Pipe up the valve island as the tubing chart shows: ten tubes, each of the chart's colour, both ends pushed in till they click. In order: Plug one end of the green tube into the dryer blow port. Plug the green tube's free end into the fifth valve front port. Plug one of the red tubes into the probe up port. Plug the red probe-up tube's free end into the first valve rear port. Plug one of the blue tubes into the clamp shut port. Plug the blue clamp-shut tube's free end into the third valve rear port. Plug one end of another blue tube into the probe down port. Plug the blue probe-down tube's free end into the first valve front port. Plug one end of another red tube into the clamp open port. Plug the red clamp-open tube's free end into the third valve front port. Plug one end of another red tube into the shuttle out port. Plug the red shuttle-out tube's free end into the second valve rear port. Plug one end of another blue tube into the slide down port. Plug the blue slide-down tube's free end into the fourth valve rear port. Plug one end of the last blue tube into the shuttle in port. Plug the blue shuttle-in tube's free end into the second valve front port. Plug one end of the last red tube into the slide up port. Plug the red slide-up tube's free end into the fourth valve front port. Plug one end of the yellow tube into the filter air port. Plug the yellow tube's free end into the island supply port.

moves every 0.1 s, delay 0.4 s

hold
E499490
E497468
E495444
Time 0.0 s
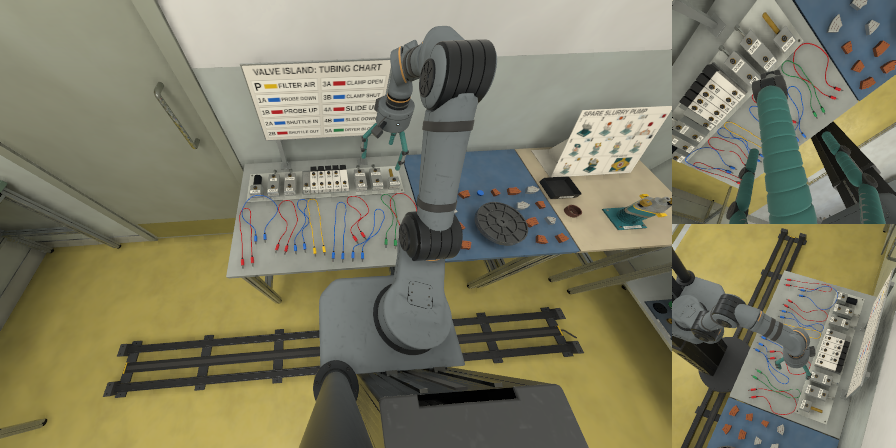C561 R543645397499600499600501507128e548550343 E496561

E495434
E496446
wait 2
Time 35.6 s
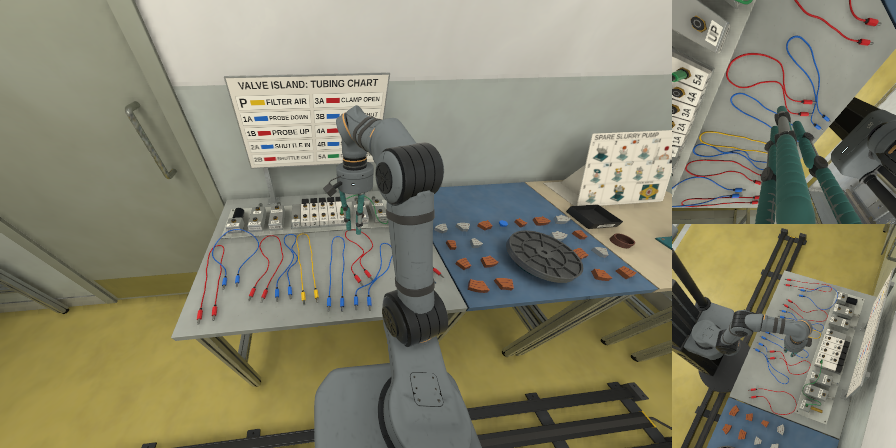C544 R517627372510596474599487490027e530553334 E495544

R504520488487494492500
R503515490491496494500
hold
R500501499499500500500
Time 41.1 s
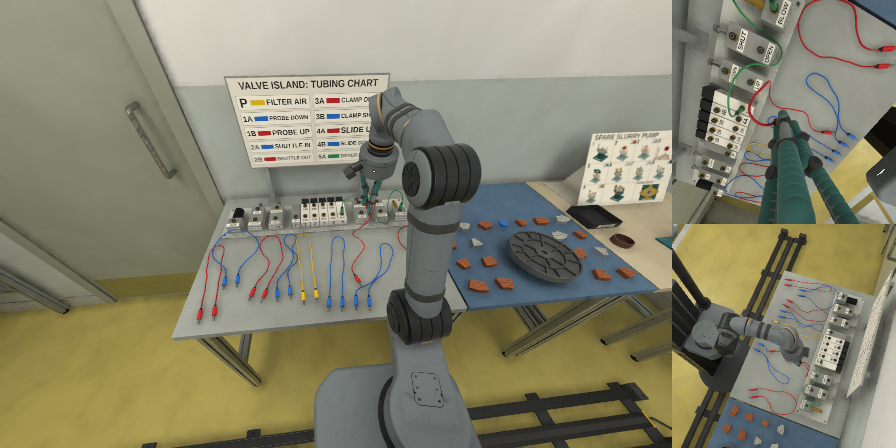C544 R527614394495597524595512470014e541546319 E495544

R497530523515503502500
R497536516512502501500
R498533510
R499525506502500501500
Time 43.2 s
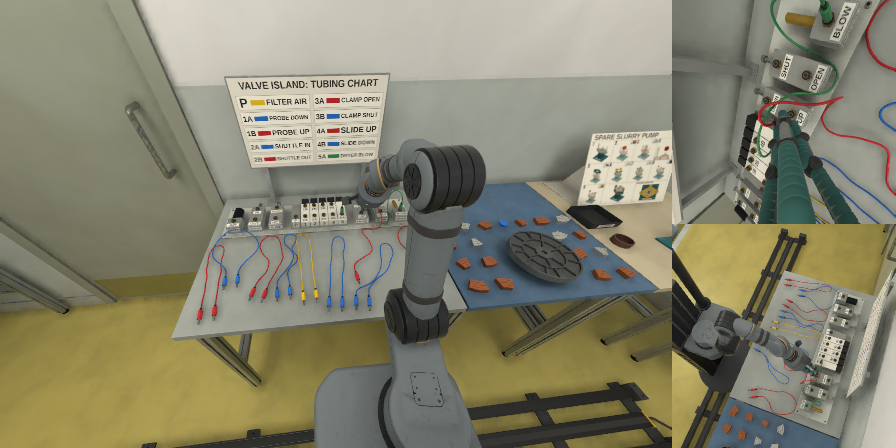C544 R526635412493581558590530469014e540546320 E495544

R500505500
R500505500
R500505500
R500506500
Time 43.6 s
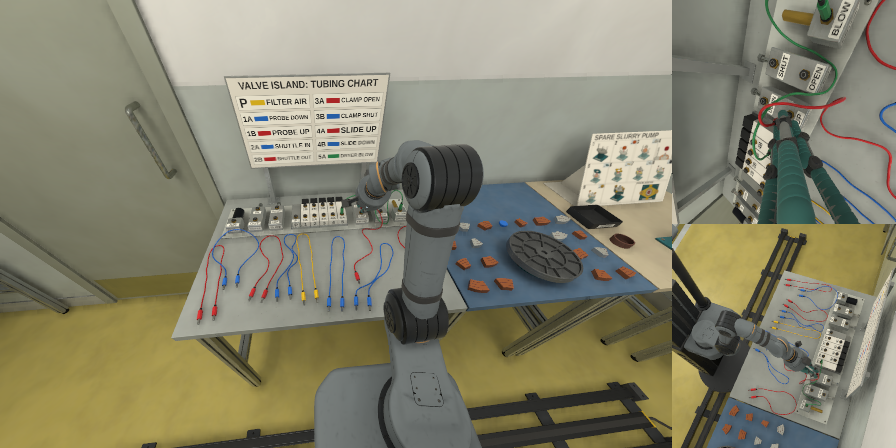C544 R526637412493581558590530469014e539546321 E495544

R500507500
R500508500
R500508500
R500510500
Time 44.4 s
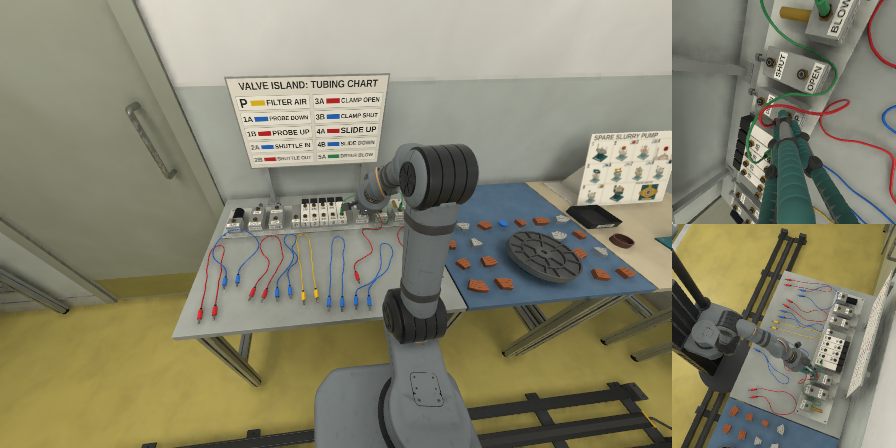C544 R526640413493580559590530470014e538547323 E495544

R500500500500500500500
hold
hold
R500503500499500500500
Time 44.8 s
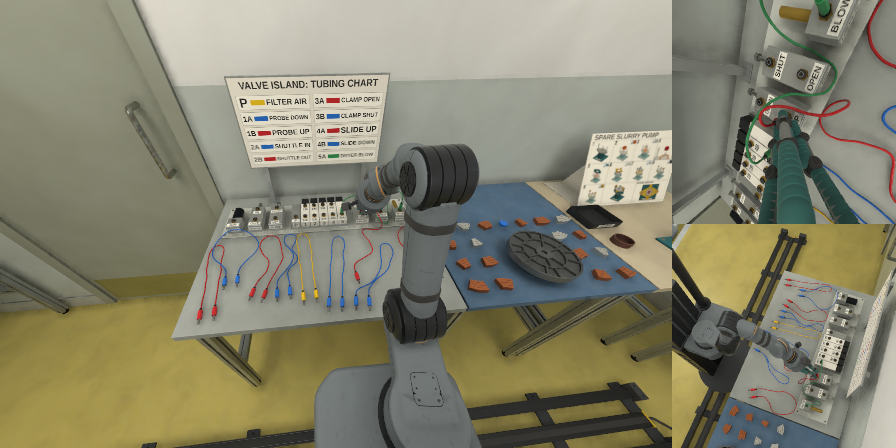C544 R526640412493581558590530469014e539546322 E495544

R500507499
R500510498
R500514498
R500517498
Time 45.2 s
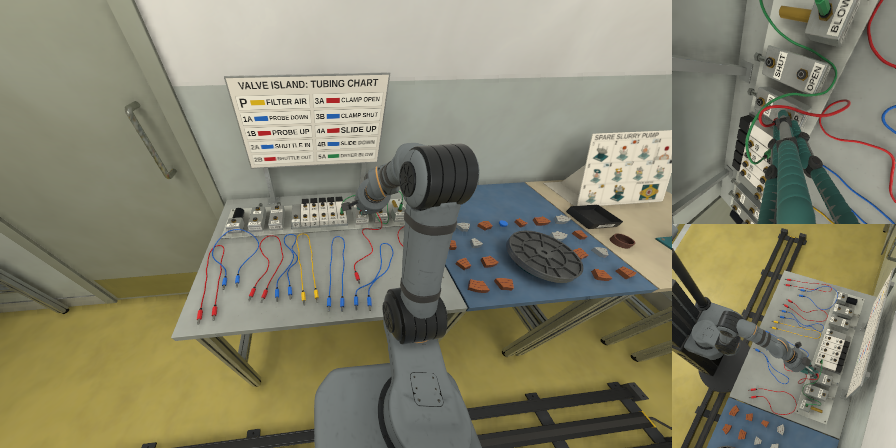C544 R526640412493581558590530469014e539547322 E495544

R500517498
R500517497
hold
hold
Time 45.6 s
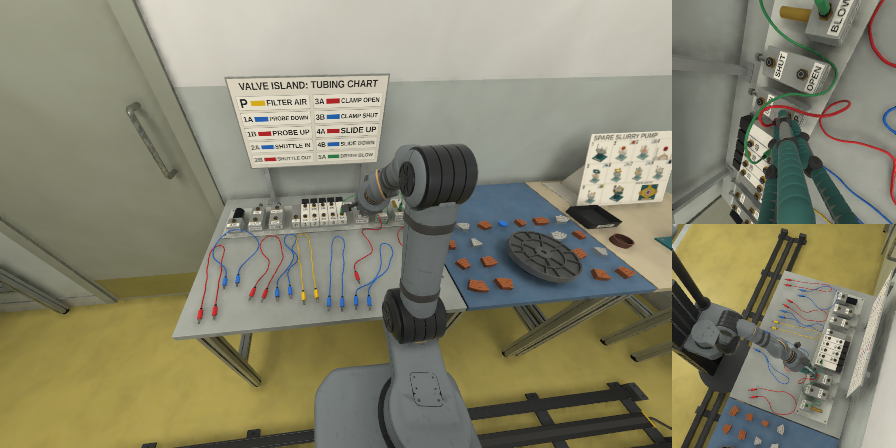C544 R526641413493580560590531470014e538547323 E495544

R500511498
R500506499
R500502499
R500499500
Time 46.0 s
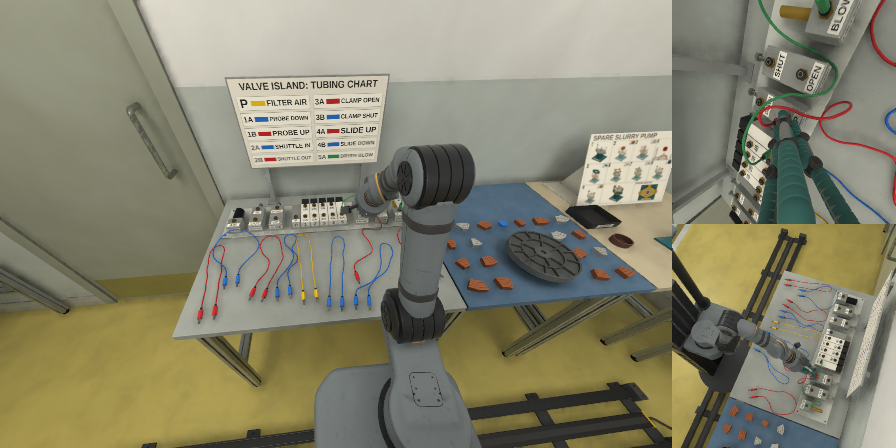C544 R526641413493579561590531471014e538547323 E495544

hold
R500499500
hold
hold
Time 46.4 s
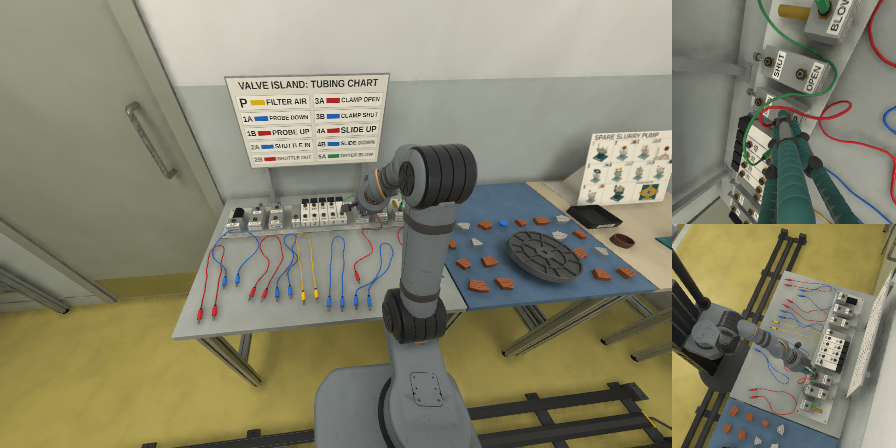C544 R526641412493581558590529469014e539547322 E495544

R500499500500500500513
hold
hold
hold
R500500500
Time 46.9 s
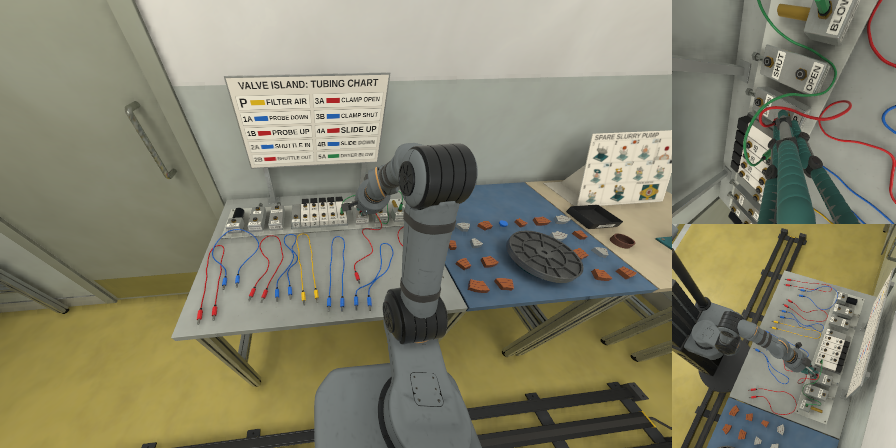C544 R526641412493582557590529469016e539547323 E495544

hold
R500492494
R502479485
R502468474499500500500
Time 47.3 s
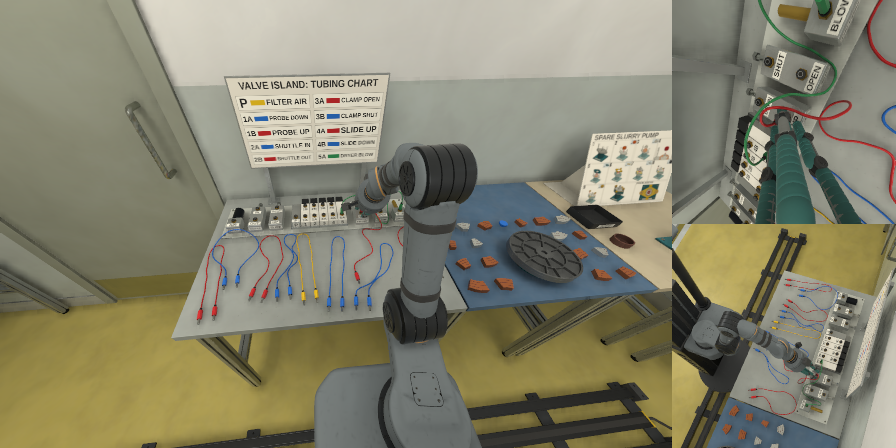C544 R526640412493582557590529469027e539547323 E495544

R500465467497499499500
R497470467492497499500
R494478469486495498500
R493487472482495497500
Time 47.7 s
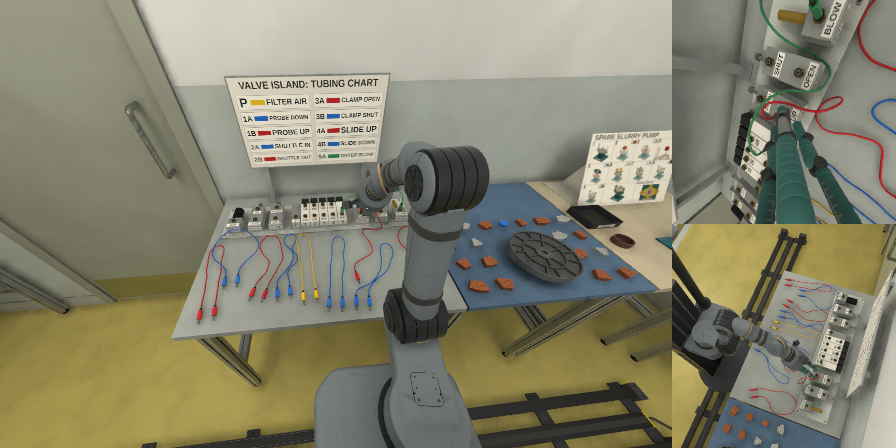C544 R527632406493582557590529469027e540544313 E495544

R492493474481494497500
R491497476481494497500
R491500477481494496500
R490503479481494495500
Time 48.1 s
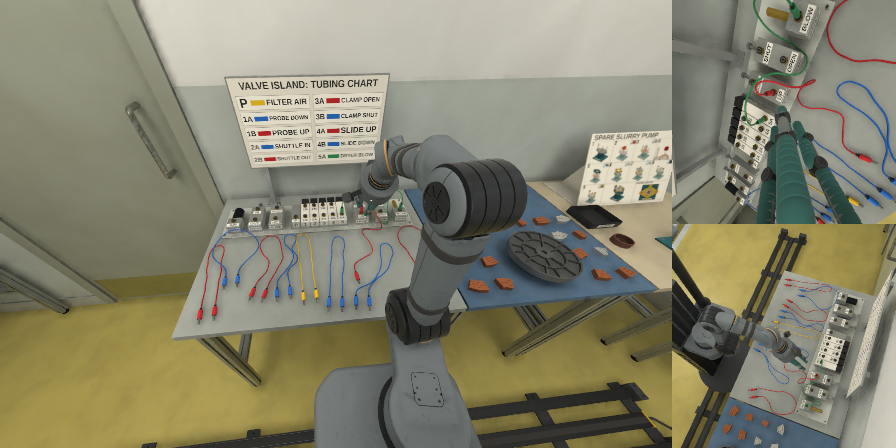C544 R524621391493592539593520470027e542544305 E495544

R490505480481494495500
R490506480482494495500
R490508481482494494500
R491509482482494494500
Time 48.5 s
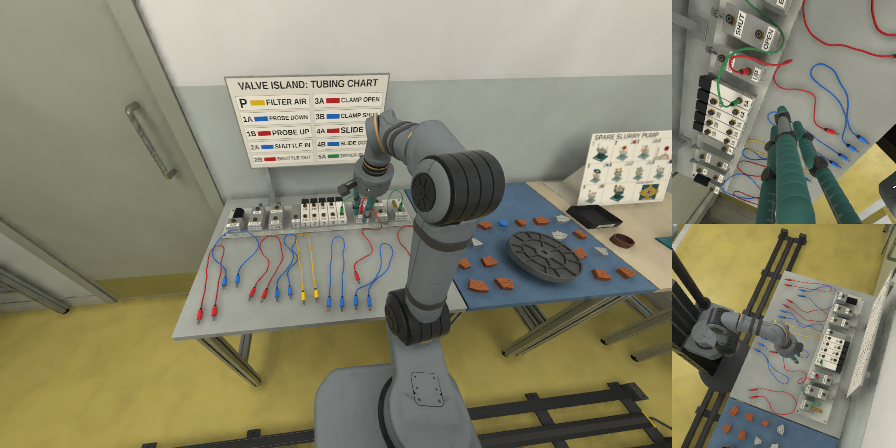C544 R521621381496599512597506476027e539545314 E495544

R491511483482494494500
R491513483483494493500
R491515483483494493500
R491518483483494492500
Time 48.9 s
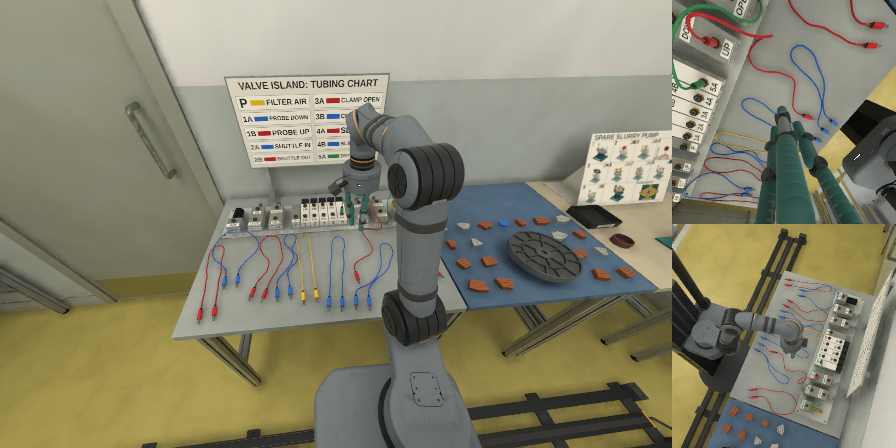C544 R517624374504599489598494483027e533549327 E495544

R492520483483494492500
R491520484485495493500
R492520485488496493500
R495515489491497495500
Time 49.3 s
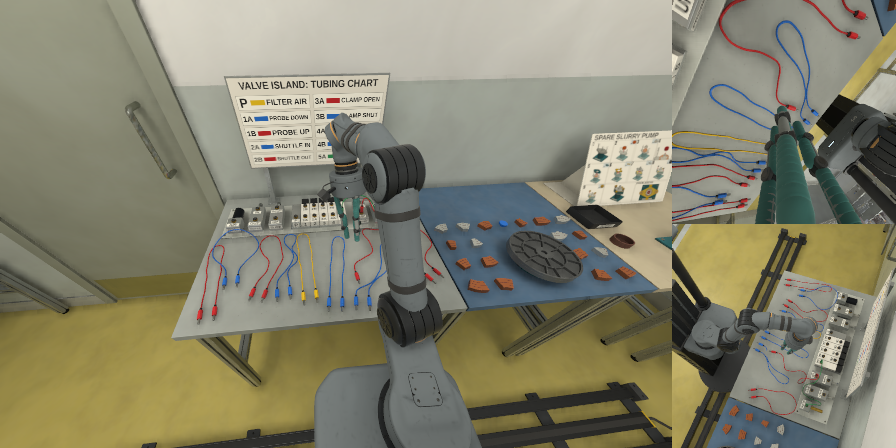C544 R513631366518591463598479497027e523556338 E495544

R498506495
R500501499
hold
hold
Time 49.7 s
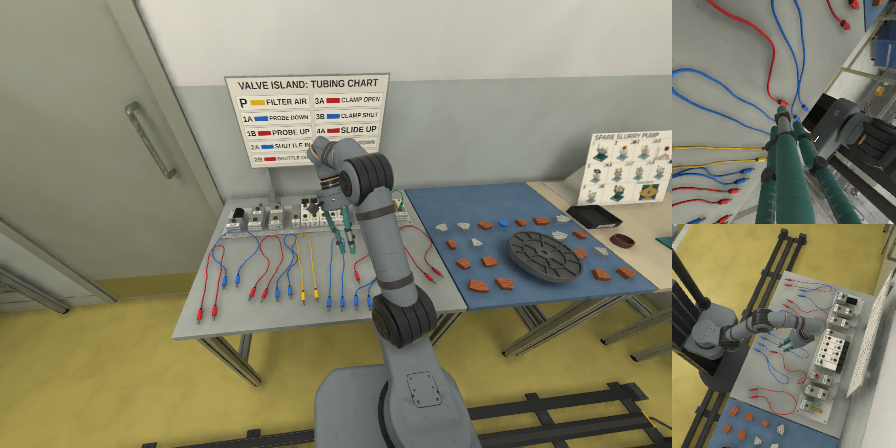C544 R510638360528581449595471507027e515564346 E495544

hold
R504505495496504498500
R508510489492508496500
R510513488489510495500
R509512489488511495500
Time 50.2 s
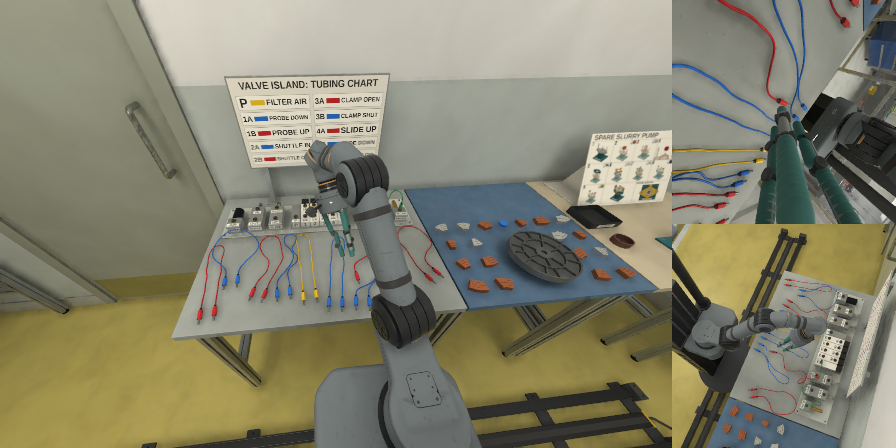C544 R510638360528582450596471507027e514564346 E495544

R508511490488511496500
R508512490489510496500
R507516490490509497500
R506518491491508498500
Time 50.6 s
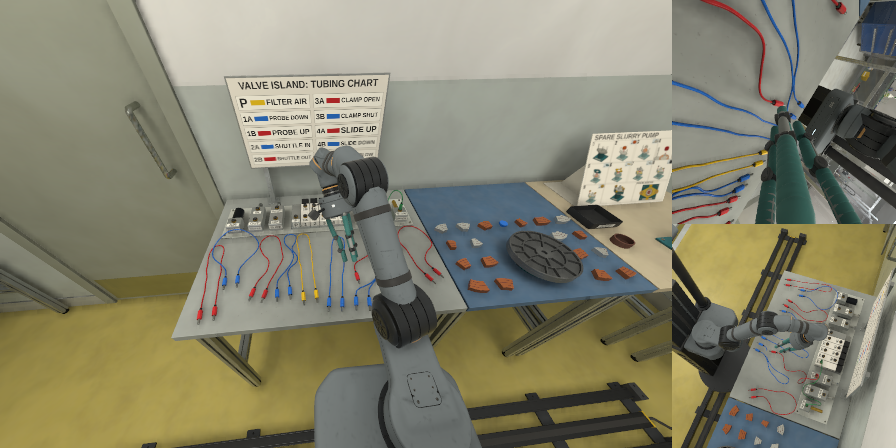C544 R514643355525571434594465498027e516570353 E495544

R504516495495505499500
R502512498
R500506498
R500502499
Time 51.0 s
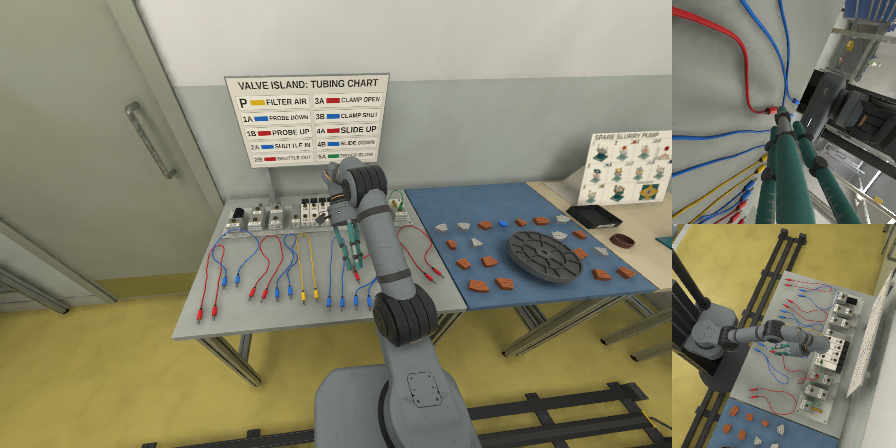C544 R517648352519560422591460492027e519579361 E495544

R500501500
hold
hold
R500502500500500500490
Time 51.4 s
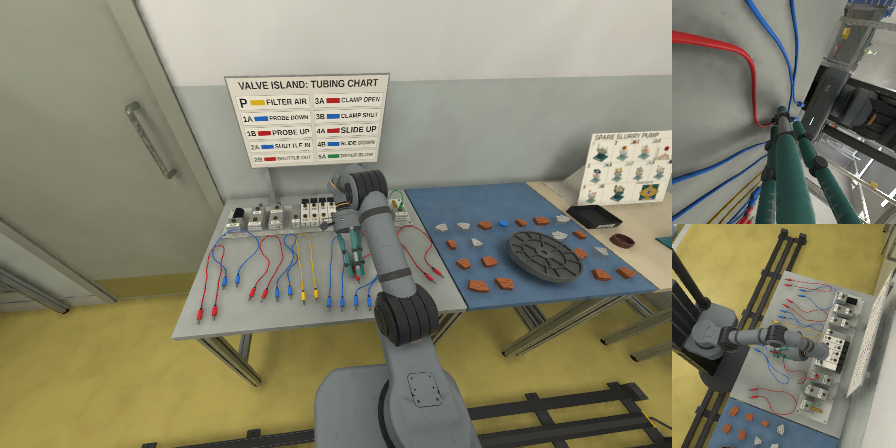C544 R517652351517557420591459490027e519581362 E495544

R500502500500499500490
R501502500500499500475
hold
hold
hold
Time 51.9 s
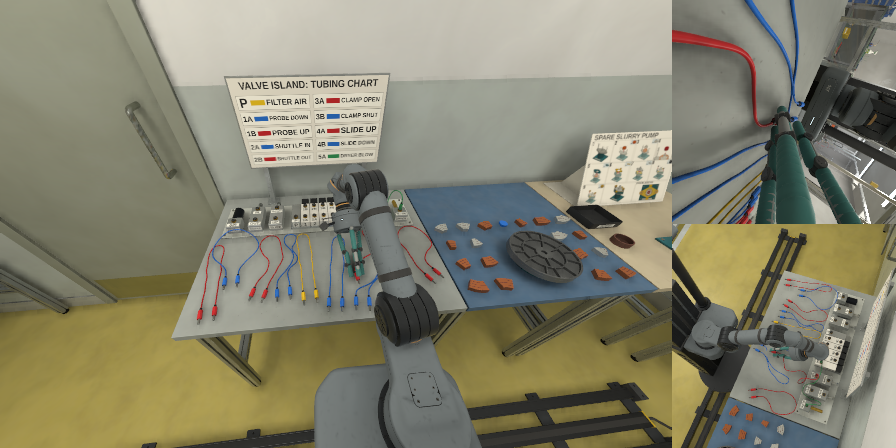C544 R517653351517557420591459491019e519581362 E495544

hold
hold
hold
hold
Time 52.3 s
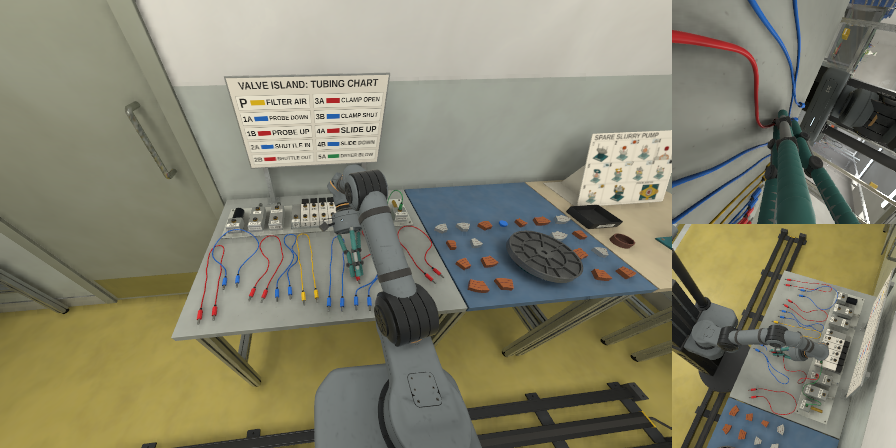C544 R517653351518557420591459491015e519581362 E495544

hold
hold
R500484500501500500500
R500467500503501500500
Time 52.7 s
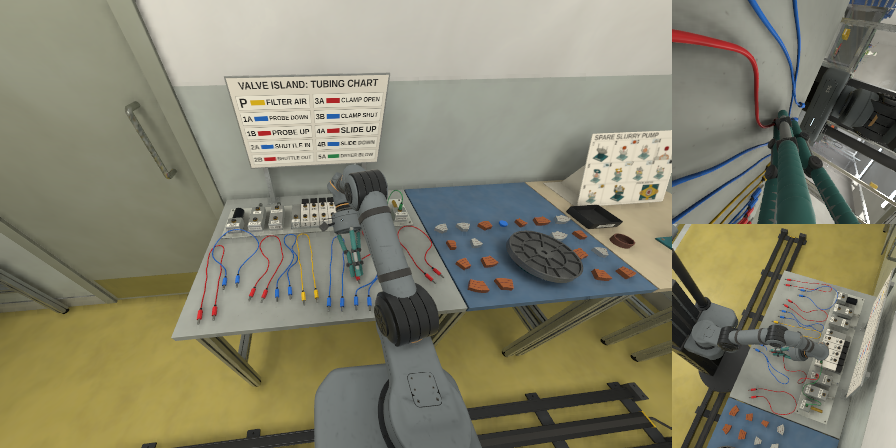C544 R517653351518557420591459491014e519581362 E495544

R498456502508501502500
R496452505512501503500
R491454513515501503500
R486461521516501502500
R481472528516501502500
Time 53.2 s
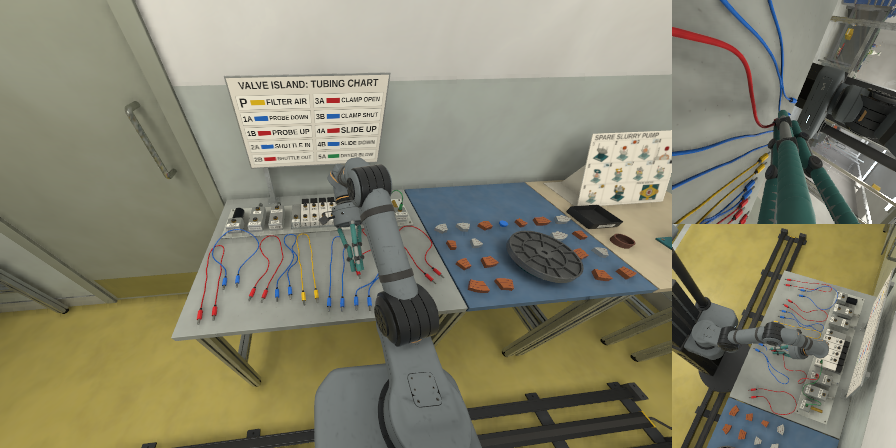C544 R517641351516563424591462487014e521572356 E495544

R479482531516501503500
R479488531517501504500
R480491531518501504500
R480492531519502503500
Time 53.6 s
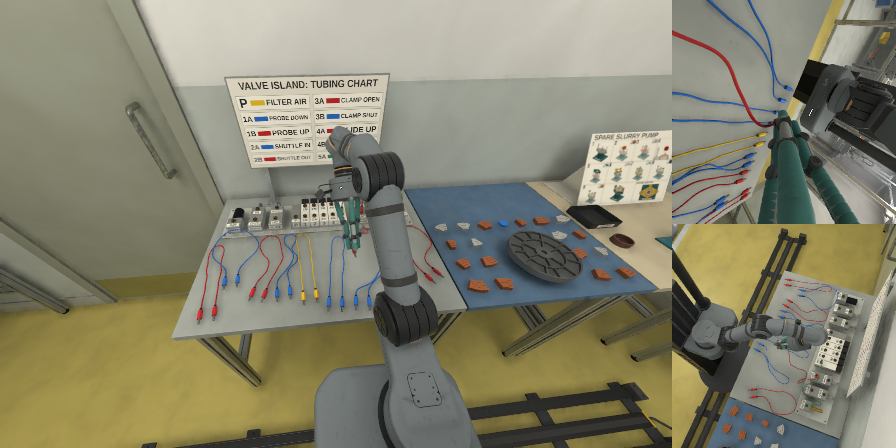C544 R512624360512581442593470477014e521562347 E495544

R480492531519502503500
R480492530520501503500
R480492530520501504500
R480493529520501504500
